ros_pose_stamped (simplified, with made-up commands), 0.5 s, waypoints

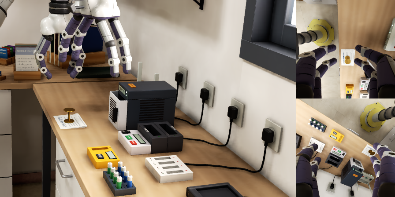R 645 -233 317, 0 0 -100, -72 69 0, 202, tips 29 -117 235, 29 116 235, -29 116 235, -29 -116 235. L 506 163 176, 1 -1 -100, 96 26 1, 71, tips 29 48 235, 29 -48 234, -29 -48 235, -29 48 235. Camera 652 -1808 689, 11 95 -30, 99 -9 7
right_pose: {position: {x: 0.6448, y: -0.2333, z: 0.3172}, orientation: {x: -0.394, y: 0.919, z: 0.001, w: 0.001}}
right_gripper: {position: 0.2017}
right_thumb: {thumb_x: 0.0295, thumb_y: -0.1166, thumb_z: 0.2346}
right_index: {index_x: 0.0295, index_y: 0.1164, index_z: 0.2347}
right_middle: {middle_x: -0.0295, middle_y: 0.1164, middle_z: 0.2347}
right_ring: {ring_x: -0.0295, ring_y: -0.1164, ring_z: 0.2347}
left_pose: {position: {x: 0.5059, y: 0.1625, z: 0.1761}, orientation: {x: 0.606, y: 0.795, z: -0.001, w: 0.010}}
left_gripper: {position: 0.0706}
left_thumb: {thumb_x: 0.0295, thumb_y: 0.0483, thumb_z: 0.2347}
left_index: {index_x: 0.0295, index_y: -0.0479, index_z: 0.2342}
left_middle: {middle_x: -0.0295, middle_y: -0.0480, middle_z: 0.2346}
left_ring: {ring_x: -0.0295, ring_y: 0.0483, ring_z: 0.2346}

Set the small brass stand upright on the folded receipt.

right_pose: {position: {x: 0.6452, y: -0.2339, z: 0.3167}, orientation: {x: -0.393, y: 0.919, z: 0.000, w: 0.000}}
right_index: {index_x: 0.0295, index_y: 0.1163, index_z: 0.2347}
right_middle: {middle_x: -0.0295, middle_y: 0.1163, middle_z: 0.2347}
right_ring: {ring_x: -0.0295, ring_y: -0.1163, ring_z: 0.2347}
left_pose: {position: {x: 0.5020, y: 0.1706, z: 0.1789}, orientation: {x: 0.606, y: 0.795, z: 0.001, w: 0.000}}
left_gripper: {position: 0.0705}
left_thumb: {thumb_x: 0.0295, thumb_y: 0.0479, thumb_z: 0.2347}
left_index: {index_x: 0.0295, index_y: -0.0480, index_z: 0.2342}
left_middle: {middle_x: -0.0295, middle_y: -0.0479, middle_z: 0.2347}
left_ring: {ring_x: -0.0295, ring_y: 0.0477, ring_z: 0.2343}
